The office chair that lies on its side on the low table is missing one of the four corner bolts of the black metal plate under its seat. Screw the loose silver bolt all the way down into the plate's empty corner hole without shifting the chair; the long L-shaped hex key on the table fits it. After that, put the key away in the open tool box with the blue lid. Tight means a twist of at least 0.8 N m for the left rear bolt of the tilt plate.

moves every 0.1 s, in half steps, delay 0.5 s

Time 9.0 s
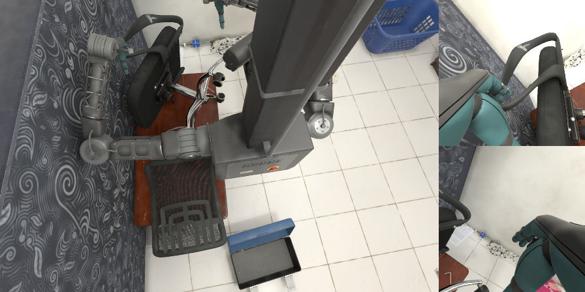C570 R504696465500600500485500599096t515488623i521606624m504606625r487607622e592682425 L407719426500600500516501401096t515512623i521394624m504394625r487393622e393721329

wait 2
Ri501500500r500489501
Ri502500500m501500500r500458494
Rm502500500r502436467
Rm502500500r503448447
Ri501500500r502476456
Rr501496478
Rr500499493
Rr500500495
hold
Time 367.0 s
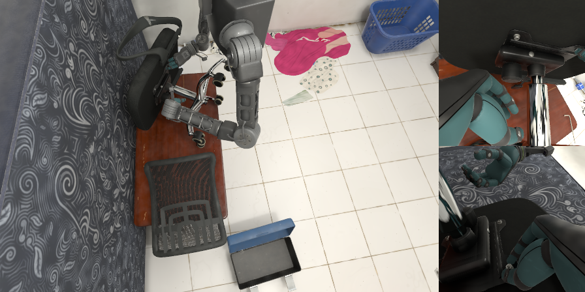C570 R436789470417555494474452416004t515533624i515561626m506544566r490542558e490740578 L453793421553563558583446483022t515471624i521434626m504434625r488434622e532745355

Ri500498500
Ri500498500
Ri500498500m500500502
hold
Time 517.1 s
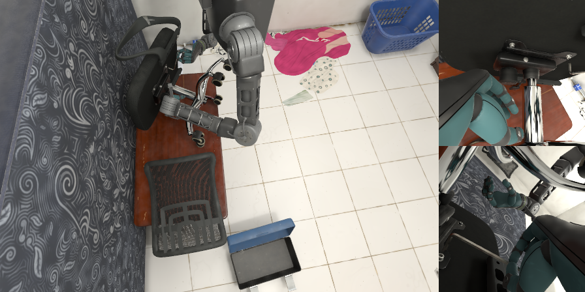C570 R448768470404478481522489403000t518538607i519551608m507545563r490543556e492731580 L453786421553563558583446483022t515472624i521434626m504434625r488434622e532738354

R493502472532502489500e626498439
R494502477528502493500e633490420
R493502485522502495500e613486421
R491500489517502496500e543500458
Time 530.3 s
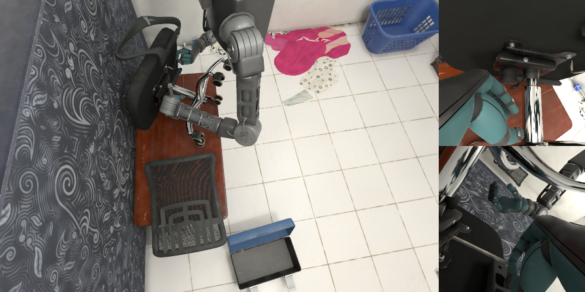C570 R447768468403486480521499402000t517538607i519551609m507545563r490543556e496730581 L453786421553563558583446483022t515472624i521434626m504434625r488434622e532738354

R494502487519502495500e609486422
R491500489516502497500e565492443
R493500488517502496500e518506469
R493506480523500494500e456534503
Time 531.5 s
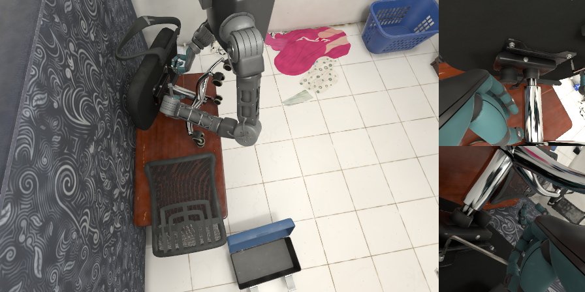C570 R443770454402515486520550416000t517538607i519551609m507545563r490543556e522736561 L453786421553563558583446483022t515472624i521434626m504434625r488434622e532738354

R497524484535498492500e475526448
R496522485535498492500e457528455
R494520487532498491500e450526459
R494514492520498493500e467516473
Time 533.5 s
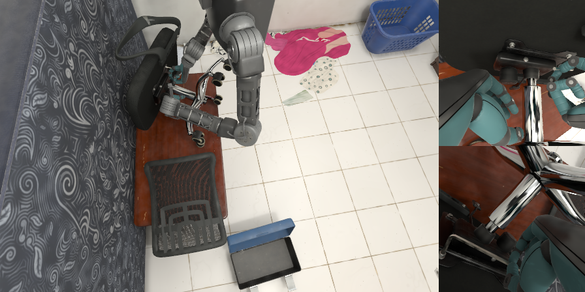C570 R439781447406534496533584456000t517538606i519551609m507545563r490543556e501752540 L453786421553563558583446483022t515472624i521434626m504434625r488434622e532738354

R492488509484508500500
R492486512480508501500
R493486514479508500500
R495486512479508500500
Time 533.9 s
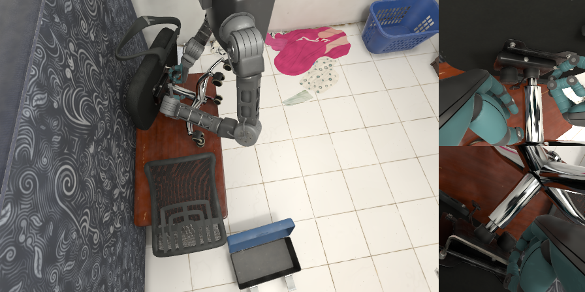C570 R438781447407536497533582454000t517538607i519551609m507545563r490543556e502752541 L453786421553563558583446483022t515472624i521434626m504434625r488434622e532738354

R495492509
R498498507
hold
hold
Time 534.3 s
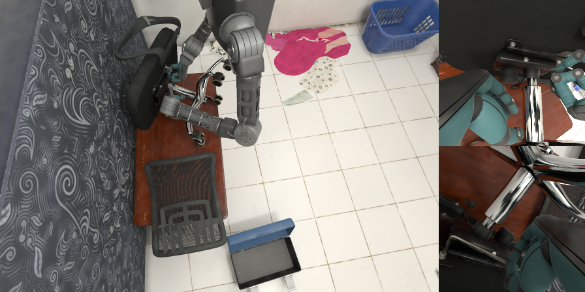C570 R437778448406535497531577444000t517538607i519551609m507545563r490543556e503751543 L453786421553563558583446483022t515472624i521434626m504434625r488434622e532738354

R502492512484500503500
R504482520470502507500
R509478529461500512500
R510482528463498512500
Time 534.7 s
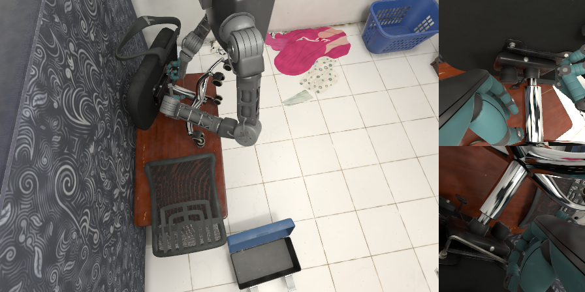C570 R437776449406535497529571436000t517538607i519551609m507545563r490543556e504750546 L453786421553563558583446483022t515472624i521434626m504434625r488434622e532738354

R507490518476498509500
hold
R498500501498500501500
hold
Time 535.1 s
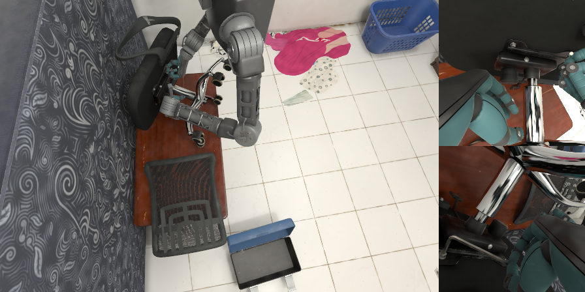C570 R437773451405531493526563427000t517538607i519551609m507545563r490543556e506745556 L453786421553563558583446483022t515472624i521434626m504434625r488434622e532738354

R501500504497500500500
R504496515485498504500
R508490525472498510500
R510488531465496514500
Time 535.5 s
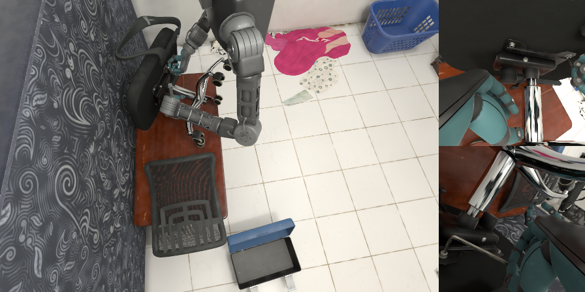C570 R438771453404525488524554419000t517538607i519551608m507545563r490543556e507742562 L453786421553563558583446483022t515472624i521434626m504434625r488434622e532738354

R512492529465496514500
R508498519478496508500
hold
R497500503498500501500
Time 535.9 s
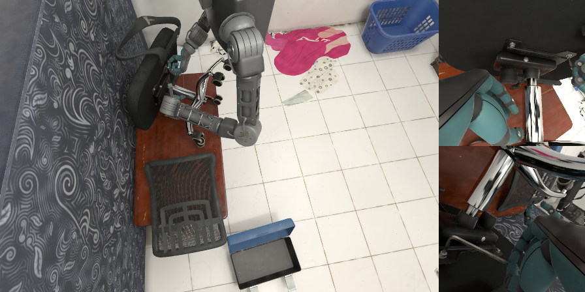C570 R438771454404524486524551417000t517538607i519551608m507545563r490543556e508740564 L453786421553563558583446483022t515472624i521434626m504434625r488434622e532738354

R497500503
hold
R501502502498500501500
R500498506493500504500
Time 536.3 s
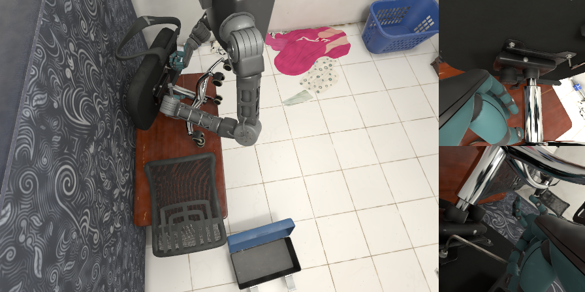C570 R441768459403512480523533409000t517538607i519551608m507545563r490543556e520731568 L453786421553563558582446483022t515472624i521434626m504434625r488434622e532738354

R499496508485500504500
R506500516484498506500e643448388
R510504518482498507500e632446374
R509504524476498509500e587456398
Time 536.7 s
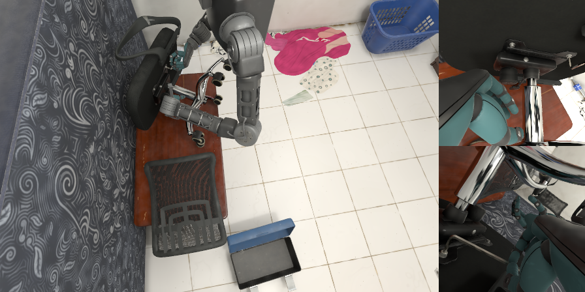C570 R441768459403512480523533408000t517538607i519551608m507545563r490543556e521731568 L453786421553563558583446483022t515472624i521434626m504434625r488434622e532738354

R504500530469496513500e539478441
R501498526476498509500e515492474
R499500514e502500493
Re499504498
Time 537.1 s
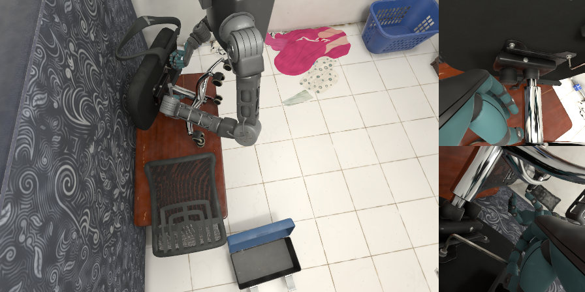C570 R441767460403508478523526406000t517538607i519551608m507545563r490543556e538725557 L453786422553563558583446483022t515472624i521434626m504434625r488434622e532738354

hold
R496500501498500501500
R501502510487500506500e493506504
R505504522472498510500e485514513
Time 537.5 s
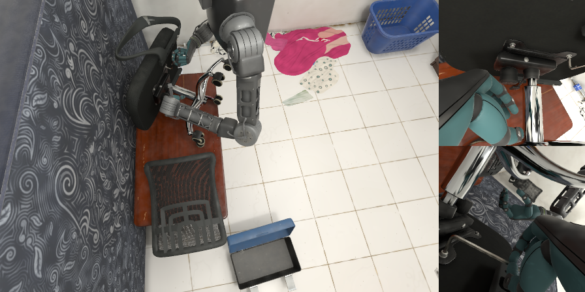C570 R443767465403497475524511404000t517538607i519551609m507545563r490543556e550719543 L453786421553563558583446483022t515472624i521434626m504434625r488434622e532738354

R506506529465496514500e474524522
R506508529465496514500e468530527
R502504522475498511500e474522519
R499502508488500505500e486510509
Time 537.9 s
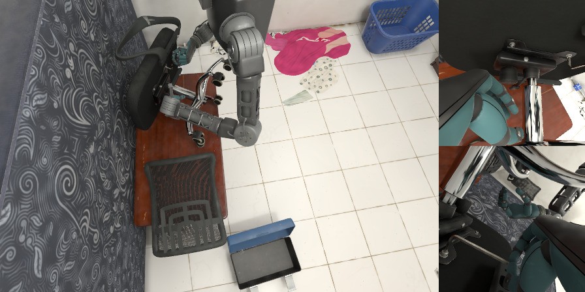C570 R443767465403497475524509403000t517538607i519551609m507545563r490543556e550719542 L453786421553563558583446483022t515472624i521434626m504434625r488434622e532738354

hold
hold
R502504512485498504500e485516507
R505510522471496512500e468530514
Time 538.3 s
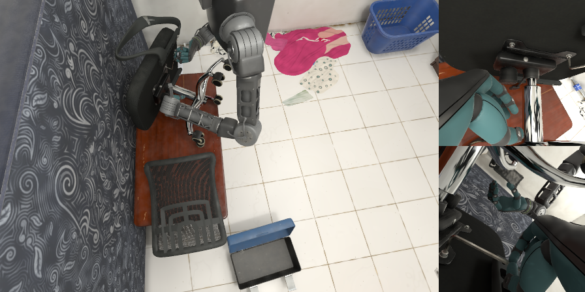C570 R445768470404484475527491404000t517538607i519551609m507545563r490543556e546723546 L453786421553563558583446483022t515472624i521434626m504434625r488434622e532738354

R506514526462496514500e454538517
R506514523465498511500e453538513
R503510516478498508500e468526509
R501504507491500505500e487512503
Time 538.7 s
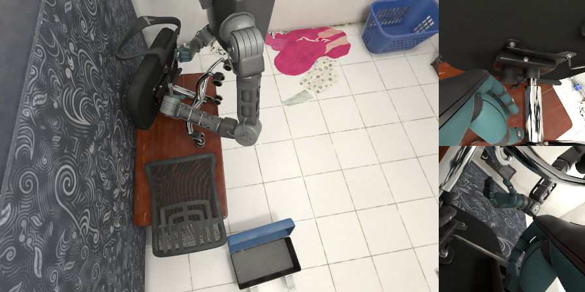C570 R445768471405481476527487405000t518538607i519551609m507545563r490543556e545724547 L453786421553563558583446483022t515472624i521434626m504434625r488434622e532738354

hold
hold
R502506509485498504500e478516502
R504514517471496509500e454532504
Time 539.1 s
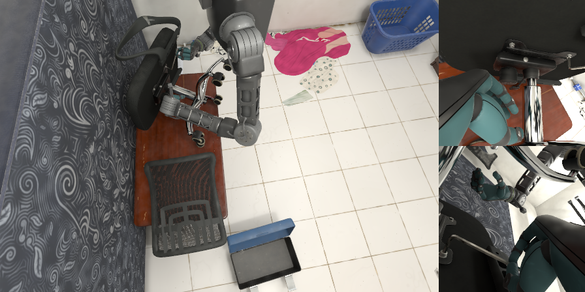C570 R447770476407469479531468410000t518538607i519551609m507545563r490543556e537730550 L453786421553563558583446483022t515472624i521434626m504434625r488434622e532738354

R505520522462496514500e439544502
R504520520465498514500e441542495
R503514513478498508500e461528494
Re485510497
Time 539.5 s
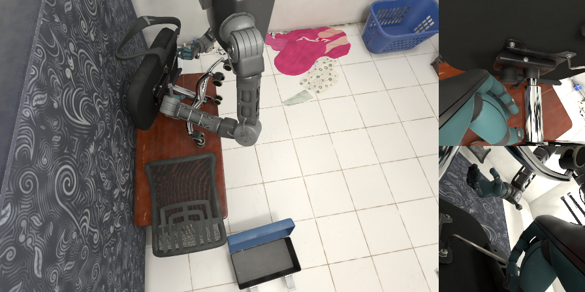C570 R447770477408466480532465412000t518538607i519551609m507545563r490543556e535732551 L453786421553563558583446483022t515472624i521434626m504434625r488434622e532738354

hold
hold
R502510506484498506500e474518491
R503520510469498510500e446534480
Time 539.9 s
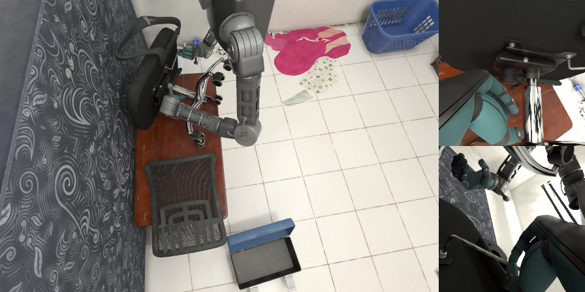C570 R448773481412455487537449422000t518538607i519551609m507545563r490543556e525739551 L453786421553563558583446483022t515472624i521434626m504434625r488434622e532738354

R503526513462496514500e430542470
R502526512466496513500t504518487i503485489e435536466
R501518507478498508500e457524473
hold
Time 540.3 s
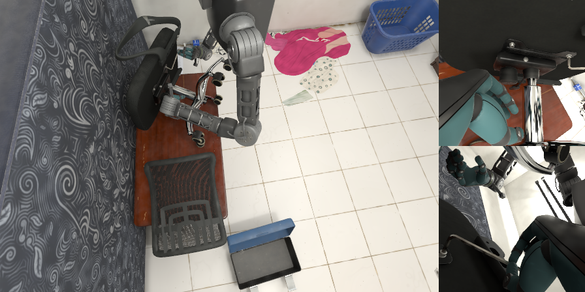C570 R448774482412454488538447424000t518538606i519551609m507545563r490543556e523740551 L453786421553563558583446483022t515472624i521434626m504434625r488434622e532738354

hold
hold
R498506501491498502500
R498510504485496504500
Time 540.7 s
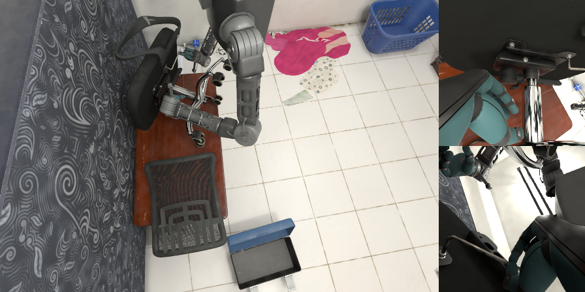C570 R449778485417445497545435438000t518538606i519551609m507545563r490543556e511748546 L453786421553563558583446483022t515472624i521434626m504434625r488434622e532738354

R500508503
R500502500496498501500
hold
hold
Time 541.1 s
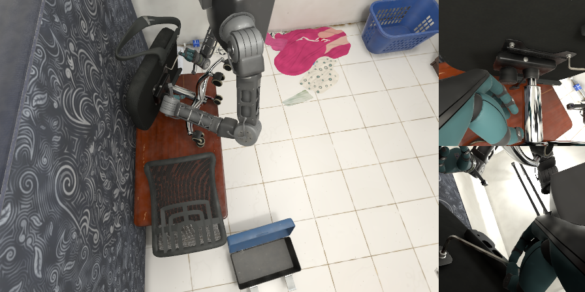C570 R449779486417444499546433441000t518538606i519551609m507545563r490543556e509749544 L453786421553563558583446483022t515472624i521434626m504434625r488434622e532738354

R503498497500500500500
R506498498503500500500
R509498498504500499500
R512496495506500498500
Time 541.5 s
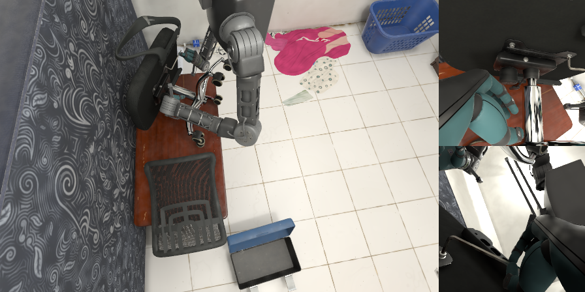C570 R449780486418442501548431446000t518538606i519551609m507545563r490543556e507750541 L453786421553563558583446483022t515472624i521434626m504434625r488434622e532738354

R510494494509502495500
R508490491515502496500
R504484489520502493500
R501480489529502491500
R501478489532504489500
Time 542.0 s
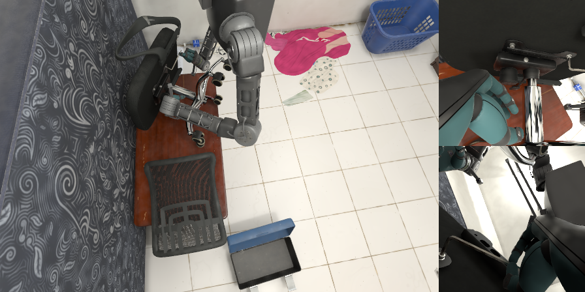C570 R450780486418442501548432445000t518538606i519551609m507545563r490543556e507750542 L453786421553563558583446483022t515472624i521434626m504434625r488434622e532738354

R501478486535504489500
R500476482534504487500
R497478481534504487500
R495480481534504487500
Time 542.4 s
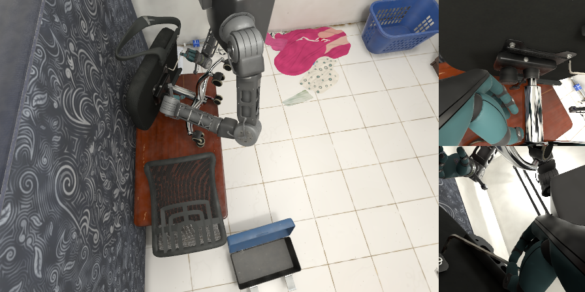C570 R451778484416446496545436438000t518538606i519551609m507545563r490543556e512747546 L453786421553563558583446483022t515472624i521434626m504434625r488434622e532738354

R495482481535502489500
R495482478532502489500
R494484477532504489500
R492486475532504489500
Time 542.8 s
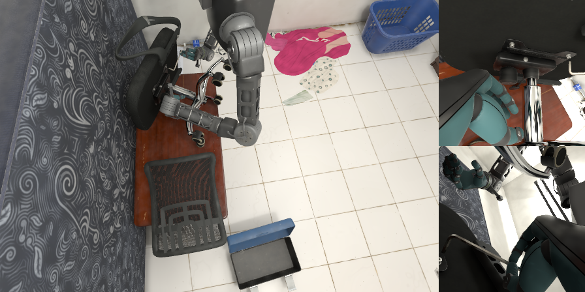C570 R451774480412455487538449423000t518538606i519551609m507545563r490543556e520740556 L453786421553563558583446483022t515472624i521434626m504434625r488434622e532738354

R492486475534504487500
R492488475534504487500
R491490474534504487500
R493494472534502487500
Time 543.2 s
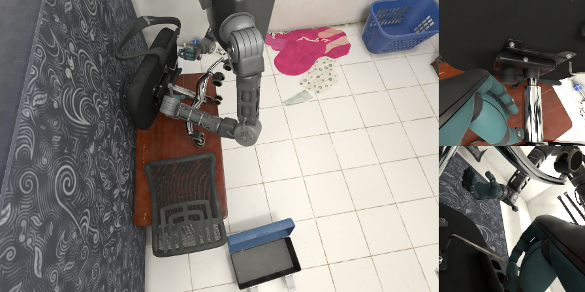C570 R450770476408466480532466412000t518538606i519551609m507545563r490543556e526732562 L453786421553563558583446483022t515472624i521434626m504434625r488434622e532738354

R493494472534502487500
R491496474534504487500
R491498474534504490500
R493500472534502490500
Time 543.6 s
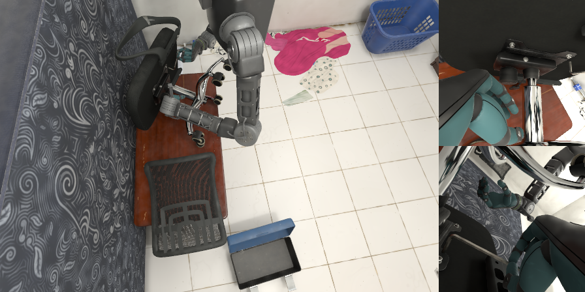C570 R449768471405479477527485405000t518538606i519551609m507545563r490543556e532726564 L453786421553563558583446483022t515472624i521434626m504434625r488434622e532738354

R491502471534502487500
R490504472534504487500
R490506472535504489500
R493508472535504489500
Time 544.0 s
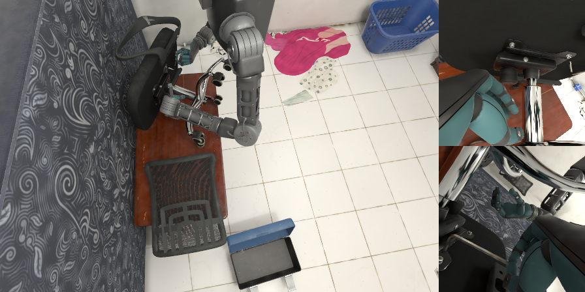C570 R447767465403493476524506403000t518538606i519551609m507545563r490543556e536723563 L453786421553563558583446483022t515472624i521434626m504434625r488434622e532738354

R493510472535502489500
R494512474535500492500
R495514475536500493500
R496516477533500493500e494526455
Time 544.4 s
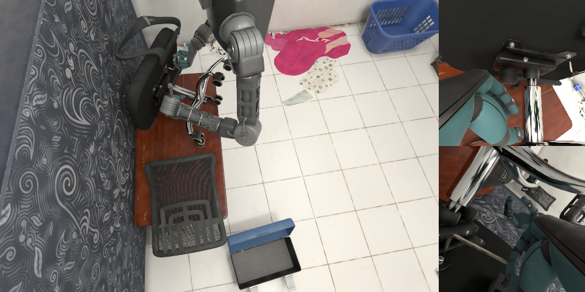C570 R444768459403507478523529407000t518538606i519551609m507545563r490543556e540725555 L453786421553563558583446483022t515472624i521434626m504434625r488434622e532738354

R495518478533500493500e479534465
R495520481535500495500e467538470
R493520482536498493500e465538467
R495522481535498492500e459540467
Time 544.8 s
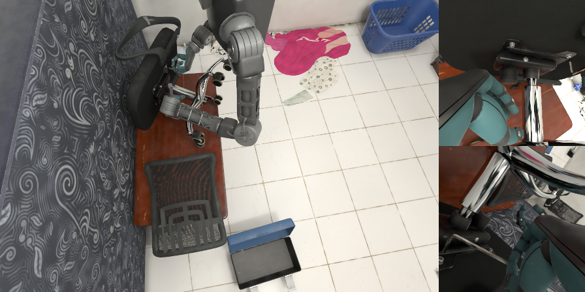C570 R443770454403517482524548415000t518538606i519551608m507545563r490543556e541728547 L453786421553563558583446483022t515472624i521434626m504434625r488434622e532738354

R494522484535498492500e455542468
R496522485535498492500e452540467
R495522488532498491500e452536467
R496514493522498495500e468522477
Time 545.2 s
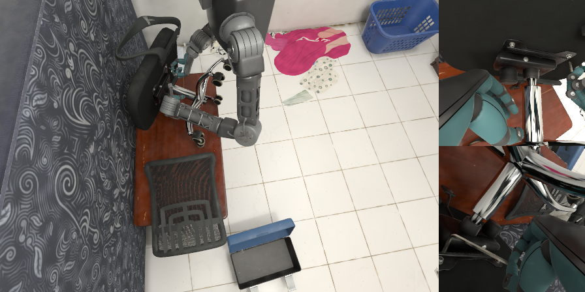C570 R442774450404524488526566429000t518538606i519551608m507545563r490543556e538734539 L453786421553563558583446483022t515472624i521434626m504434625r488434622e532738354

Re487508490
hold
hold
hold
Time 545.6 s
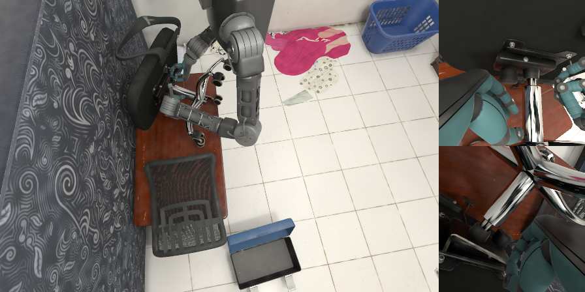C570 R441779447405532493530580448000t518538606i519551608m507545563r490543556e529742533 L453786421553563558583446483022t515472624i521434626m504434625r488434622e532738354

R499500498
R497500497
R495498497502500499500e483510501
R492496496503498500500e474514506
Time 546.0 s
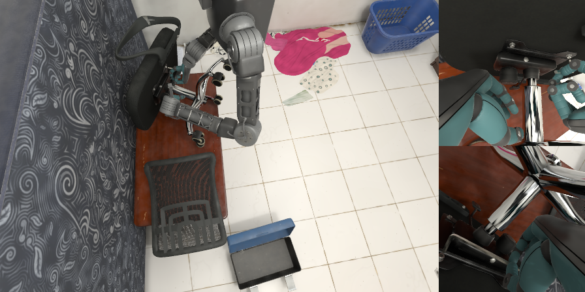C570 R441781446406534496533584456000t518538606i519551608m507545563r490543556e525745530 L453786421553563558583446483022t515472624i521434626m504434625r488434622e532738354

R492496499501498502500e472512513
R496498501e476510515
R497500503497500500500e476510515
R497500503e477508514
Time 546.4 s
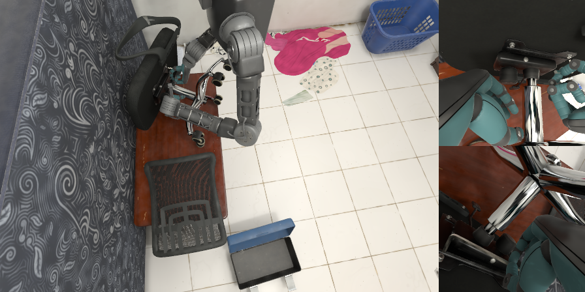C570 R440781446406534496533584456000t518538606i519551608m507545563r490543556e525745530 L453786421553563558583446483022t515472624i521434626m504434625r488434622e532738354

R497500503e477506514
R497500503e479506512
R498502504499502498500e479508512
R495498504496504498500e480506514
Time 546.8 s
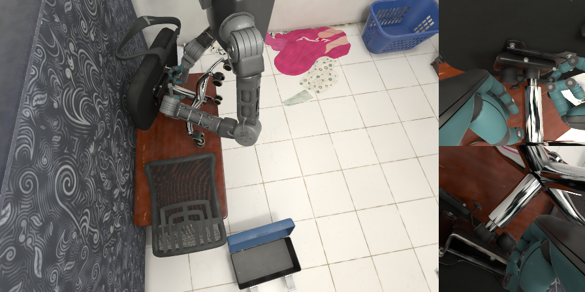C570 R439780446406534495533584457000t518538606i519551608m507545563r490543556e520747532 L453786421553563558583446483022t515472624i521434626m504434625r488434622e532738354

R494492505492506499500t503518488i503485488e482504515
R492488506484506500500e479502525
R494486508482508500500e473502533
R495484509479508500500e476500536
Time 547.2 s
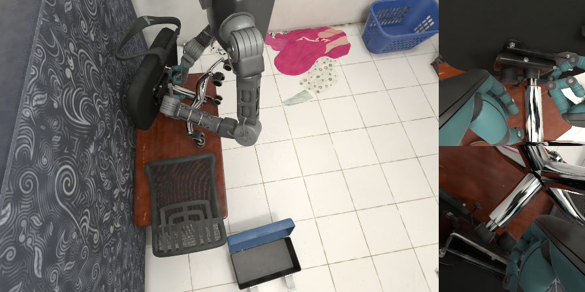C570 R439780446406534495533584456000t518538606i519551608m507545563r490543556e516748535 L453786421553563558583446483022t515472624i521434626m504434625r488434622e532738354

R493484511479508500500
R495488509482506500500
hold
hold
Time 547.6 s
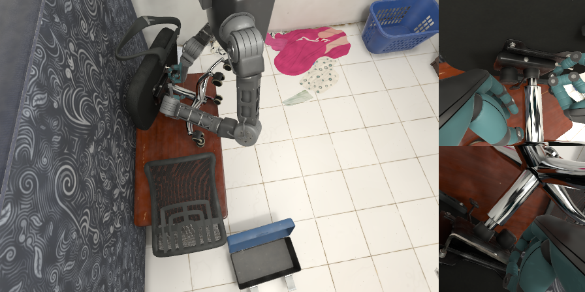C570 R438779447406535496532581450000t518538606i519551608m507545563r490543556e512749538 L453786421553563558583446483022t515472624i521434626m504434625r488434622e532738354

R498500501
hold
R501496507493500501500
R502488514478500505500
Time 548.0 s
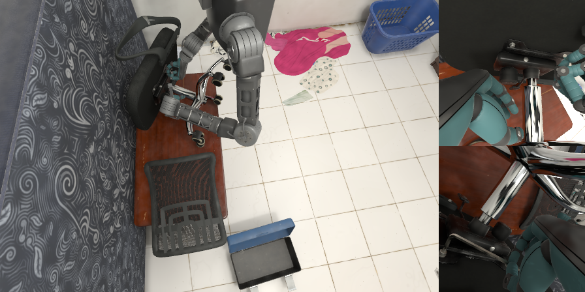C570 R436776448406534496529572437000t518538606i519551608m507545563r490543556e509749544 L453786421553563558583446483022t515472624i521434626m504434625r488434622e532738354

R505480522468500509500
R509480526465500511500
R510486521471498509500
hold
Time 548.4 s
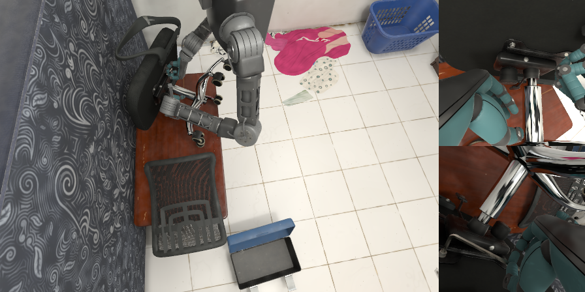C570 R436776449406534496529572436000t518538606i519551608m507545563r490543556e509749544 L453786421553563558583446483022t515472624i521434626m504434625r488434622e532738354

R500498503
hold
hold
R501500502
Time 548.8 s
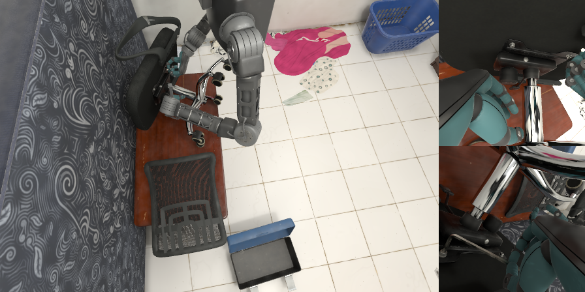C570 R438772452404527490525558423000t518538606i519551608m507545563r490543556e511744555 L453786421553563558583446483022t515472624i521434626m504434625r488434622e532738354

hold
R503500503
hold
hold
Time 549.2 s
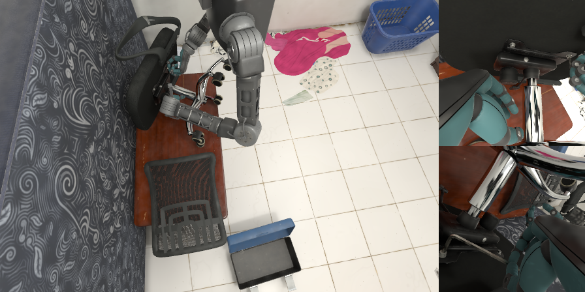C570 R438771453404526488525555421000t518538606i520551608m507545563r490543556e512742558 L453786421553563558583446483022t515472624i521434626m504434625r488434622e532738354

hold
R503496510487500506500
R507490520472498510500
R512488529466498513500
R512490529468496511500
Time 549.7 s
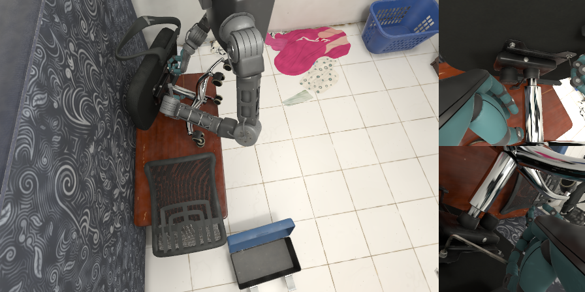C570 R438771453404526488525555421000t518538606i519551608m507545563r490543556e512742559 L453786421553563558583446483022t515472624i521434626m504434625r488434622e532738354

R507496518478498508500
hold
R498500501
hold
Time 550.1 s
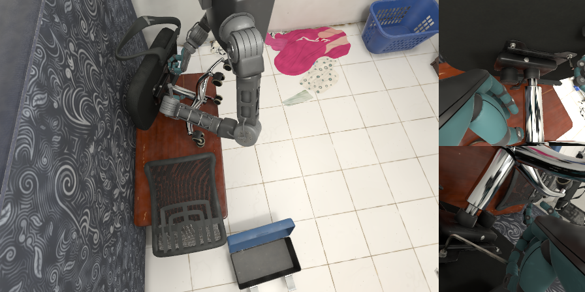C570 R439770455403521485524549416000t518538606i520551608m507545563r490543556e515738563 L453786421553563558583446483022t515472624i521434626m504434625r488434622e532738354

R500500503498500501500
R502498512487498506500
R505496522474498509500
R512500529468496511500e635438397
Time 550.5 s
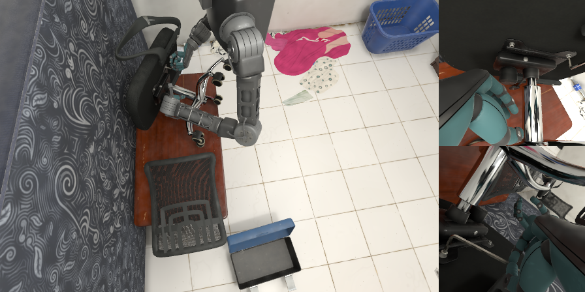C570 R441768458403513481523536410000t518538606i520551608m507545563r490543556e524731565 L453786421553563558583446483022t515472624i521434626m504434625r488434622e532738354

R514502530468496511500e601450402
R505502522479498510500e548474442
Re515492477
hold
